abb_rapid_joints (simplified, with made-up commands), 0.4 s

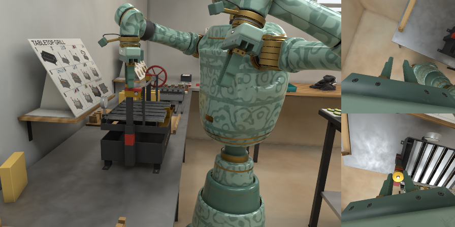R joints 110 1 -92 68 -116 115 33, 505 39 329, 1 0 -100, -6 -100 0, 27. L joints 101 89 -65 120 134 -119 -129, 400 431 391, 37 0 -93, -32 -94 -13, 28. Torso joints 341. Base. Camera 769 944 484, -41 -87 -27, -91 41 3
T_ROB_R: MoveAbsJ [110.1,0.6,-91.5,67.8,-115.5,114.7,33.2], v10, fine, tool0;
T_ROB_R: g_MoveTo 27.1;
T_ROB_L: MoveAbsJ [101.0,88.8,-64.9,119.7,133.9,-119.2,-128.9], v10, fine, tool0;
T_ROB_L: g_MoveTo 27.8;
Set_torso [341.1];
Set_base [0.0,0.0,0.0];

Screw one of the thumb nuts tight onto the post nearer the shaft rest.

T_ROB_R: MoveAbsJ [106.4,0.6,-86.2,67.9,-123.1,119.4,79.2], v60, fine, tool0;
T_ROB_R: g_MoveTo 0.0;
T_ROB_L: MoveAbsJ [100.7,89.0,-65.2,119.9,133.3,-118.6,-129.3], v10, fine, tool0;
Set_torso [343.3];
Set_base [0.1,0.0,0.0];
